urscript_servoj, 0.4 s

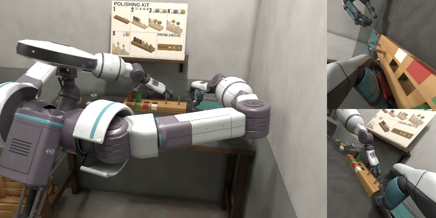R joints -46 122 78 89 128 -31 -40, 882 -249 909, 24 29 -93, 60 71 38, 25, tips 21 35 153, 30 80 155, 5 81 154. L joints 136 24 -113 74 89 -26 -30, 1001 4 834, 55 15 -82, -26 97 0, 111, tips 21 8 153, 30 -124 155, 6 -123 155. Torso joints 274. Base. Camera -619 -655 1582, 84 33 -43, 37 -93 3
servoj([-0.8050, 2.1215, 1.3629, 1.5606, 2.2369, -0.5480, -0.7024]) # right
rq_move(202) # right
set_thumb([0.021, 0.035, 0.153]) # right
set_index([0.030, 0.080, 0.155]) # right
set_middle([0.005, 0.081, 0.154]) # right
servoj([2.3735, 0.4140, -1.9774, 1.2939, 1.5570, -0.4596, -0.5180]) # left
rq_move(17) # left
set_thumb([0.021, 0.008, 0.153]) # left
set_index([0.030, -0.124, 0.155]) # left
set_middle([0.006, -0.123, 0.155]) # left
set_torso([0.274])
set_base([0.000, 0.000, 0.0000])

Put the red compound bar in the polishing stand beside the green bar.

set_thumb([0.021, 0.036, 0.153]) # right
set_middle([0.006, 0.082, 0.154]) # right
servoj([2.3532, 0.4106, -1.9546, 1.2695, 1.6108, -0.4845, -0.5714]) # left
rq_move(18) # left
set_index([0.030, -0.123, 0.155]) # left
set_middle([0.006, -0.124, 0.155]) # left
set_base([0.000, 0.000, -0.0002])
